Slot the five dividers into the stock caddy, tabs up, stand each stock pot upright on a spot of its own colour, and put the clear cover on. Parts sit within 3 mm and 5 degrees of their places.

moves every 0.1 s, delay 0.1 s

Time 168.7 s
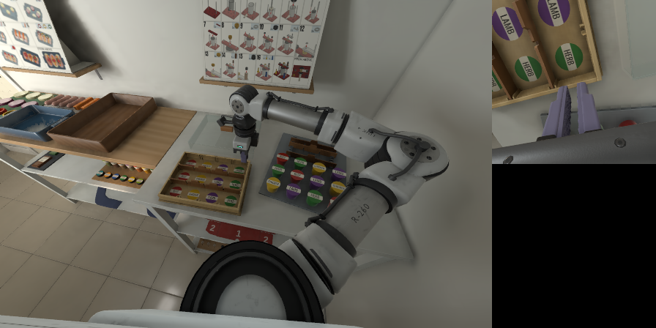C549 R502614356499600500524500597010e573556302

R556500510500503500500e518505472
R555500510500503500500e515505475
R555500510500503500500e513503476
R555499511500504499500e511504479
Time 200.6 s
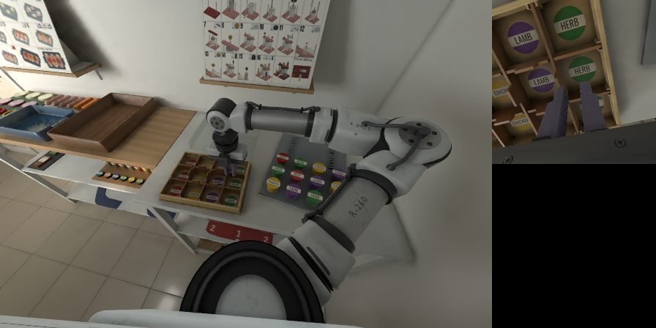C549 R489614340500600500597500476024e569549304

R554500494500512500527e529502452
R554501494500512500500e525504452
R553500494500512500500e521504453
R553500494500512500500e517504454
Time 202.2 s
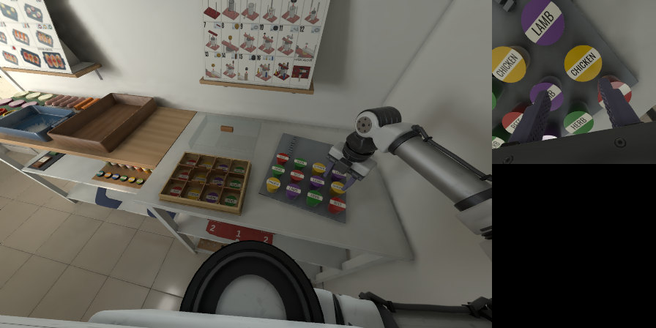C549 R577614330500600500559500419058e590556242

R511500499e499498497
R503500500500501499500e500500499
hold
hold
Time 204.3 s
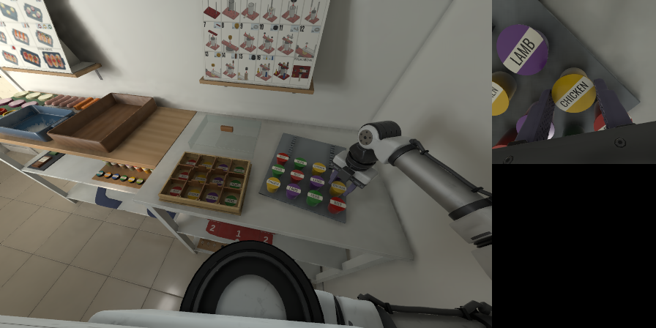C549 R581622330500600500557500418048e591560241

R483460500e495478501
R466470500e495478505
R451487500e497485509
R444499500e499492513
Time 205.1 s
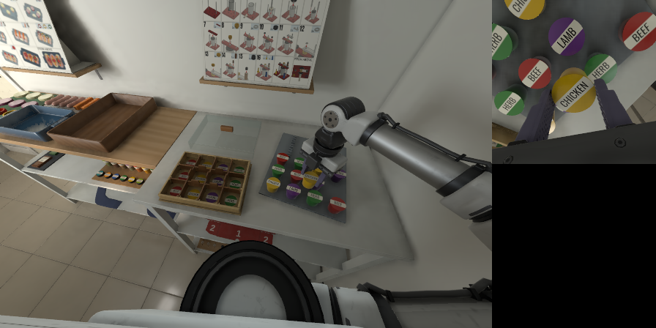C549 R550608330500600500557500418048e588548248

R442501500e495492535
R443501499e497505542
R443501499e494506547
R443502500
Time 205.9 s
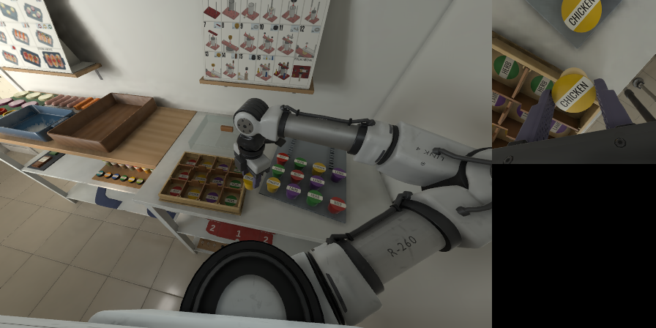C549 R501609329500600500557500418048e580547285

R442500500e464505556
R442501499e461507553
R443501500e455500547
R444500500
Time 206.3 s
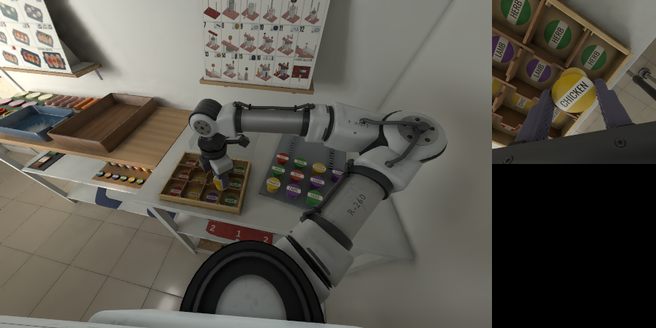C549 R477610329500600499556499417048e565547308

R447500499
R459501499
R473500500
R487499500
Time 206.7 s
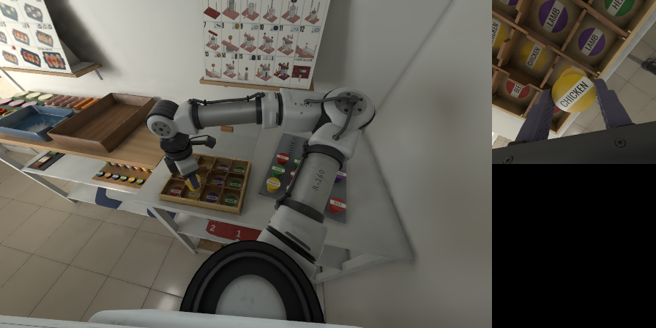C549 R456610328500600499557499418048e545545323

hold
R500500500
hold
R500501500
R501507500
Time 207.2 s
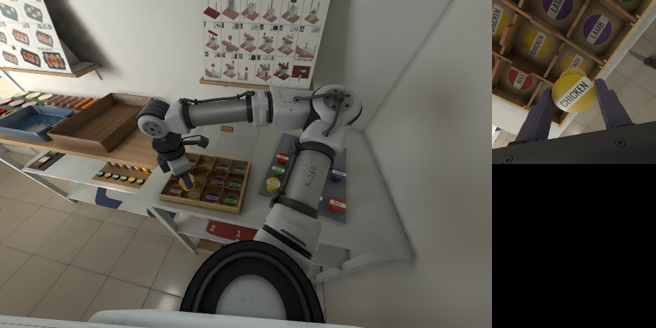C549 R452610328500600500557500417048e542545325

R501515500
R501524501e499507503
R500527501
R500523500
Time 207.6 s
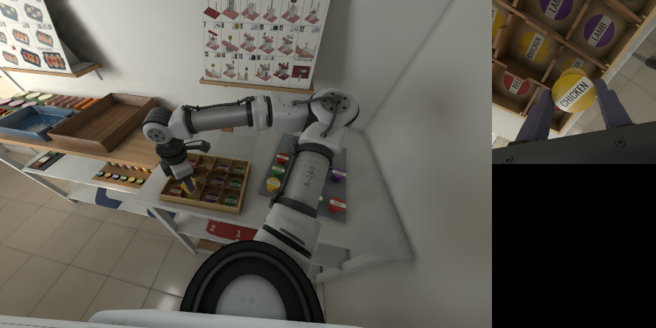C549 R453616328500600499557500418048e542547325

R500516500501500500510
R501508500
hold
R500500500
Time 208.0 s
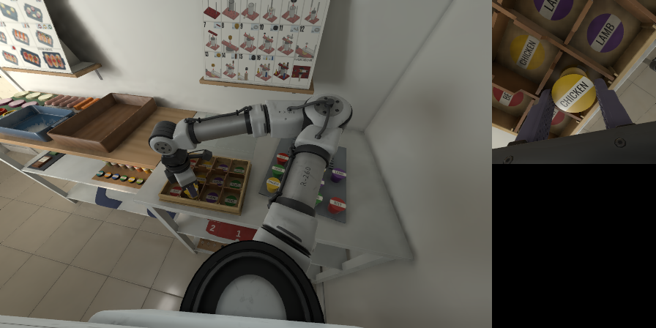C549 R453623328500600500557500418048e542550327

hold
hold
R500499500
R500492500
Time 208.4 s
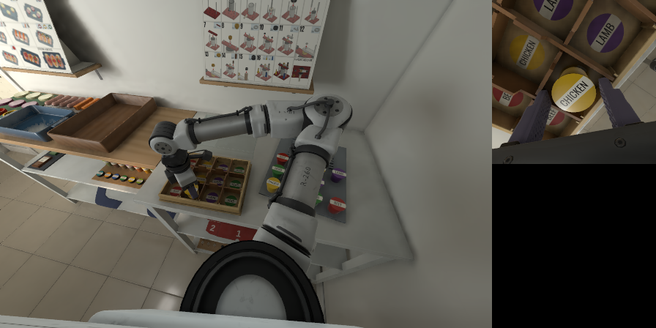C549 R453623328500600500557500418058e542550327

R503485500
R514478500
R528476499
R542483499e539494471
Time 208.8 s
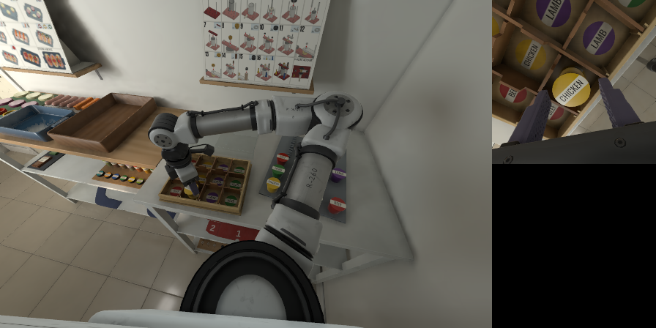C549 R459615328500600501557500418058e548548322

R550494499e545500465
R553500500e547506461
R553501500e544509459
R554501499499500499500e541510456
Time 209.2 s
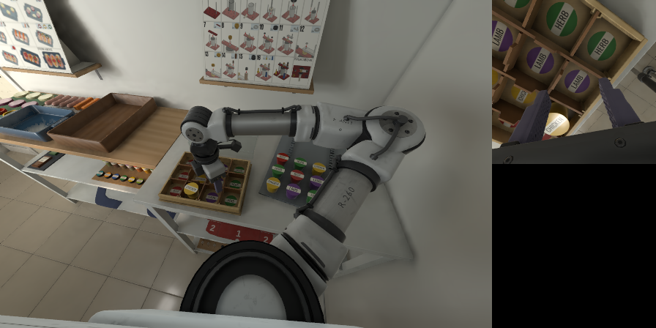C549 R477613328499600501557501418058e563548311

R554500499e537510453
R554500499e533510451
R553500499e530511450
R553500499e525511450
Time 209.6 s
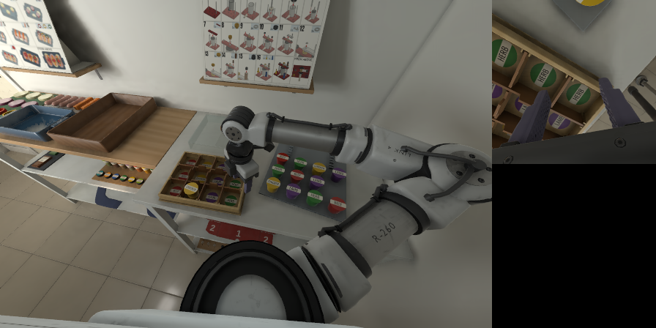C549 R500613328500600500557500418058e579553291

R553500500e520510451
R553500500e516511453
R553500499e512510455
R552500499e509510458
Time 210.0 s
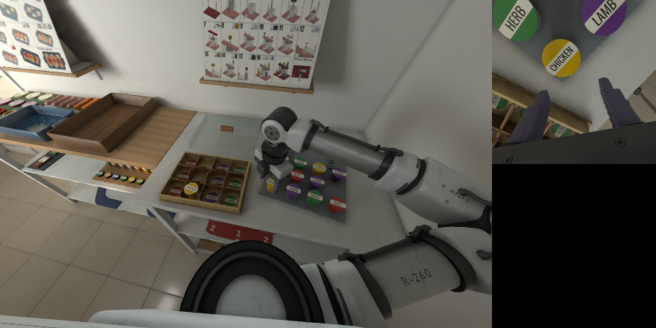C549 R522613328500600500557500418058e588558270

R548500500e506507464
R536500500
R523500500
R511500500
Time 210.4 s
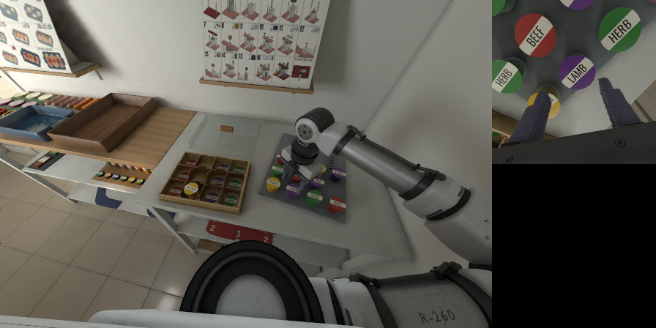C549 R540613328500600500557500418058e591561255

R504500500
hold
hold
R499505500
R499511500
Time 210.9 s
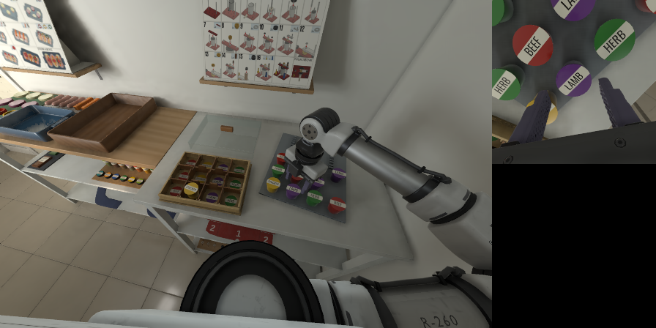C549 R542614328500600500557500418058e591562253

R500517500
R500519500
R500517500
R500512500
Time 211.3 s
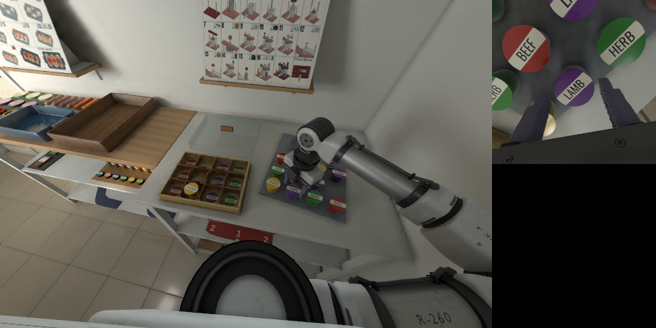C549 R542621328500600500557500418058e592565253

R500506500
hold
hold
R500500500500500500489
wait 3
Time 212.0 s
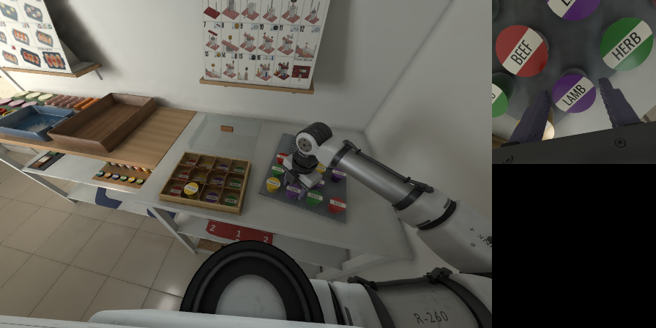C549 R542623328500600500557500418058e592567253

hold
R500500500500500500497
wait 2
R500499500
R500493500
R499484500
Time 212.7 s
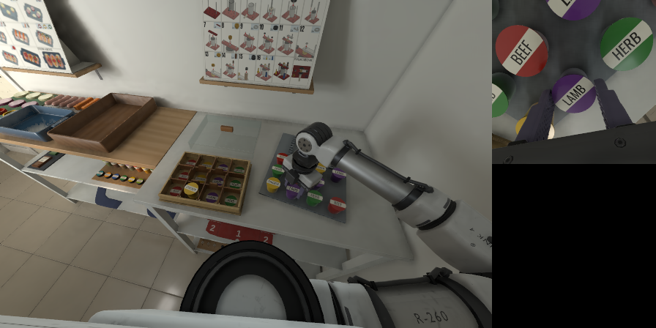C549 R542623328500600500557500418048e592567253

R496471500e498484502
R489462500e496477507
R473470499e495478517
R457485498e494483528
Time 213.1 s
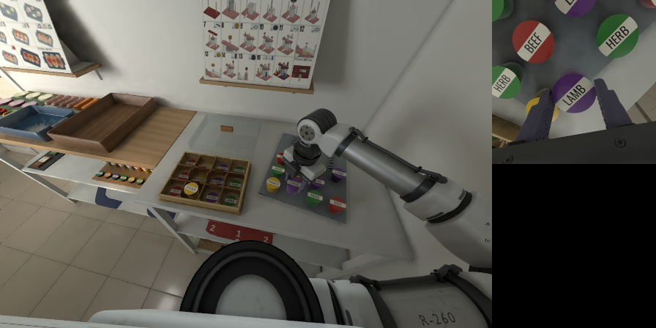C549 R540612328500600500557500417048e591561254

R448496498e493487536
R447500499e490488541
R447502499e487487544
R447503498e484487545
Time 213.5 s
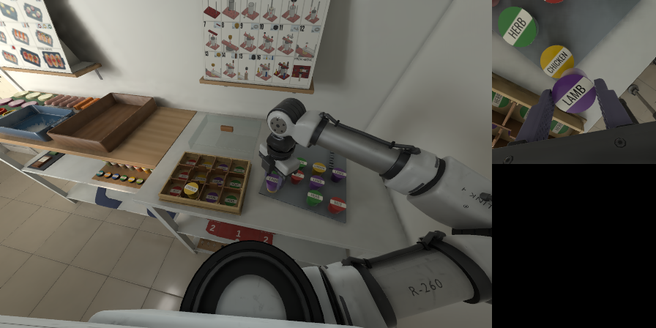C549 R520608327501600500557500418048e588554269

R447503498e480487547
R447502498e475488548
R447501499e471487548
R447502499e467488547
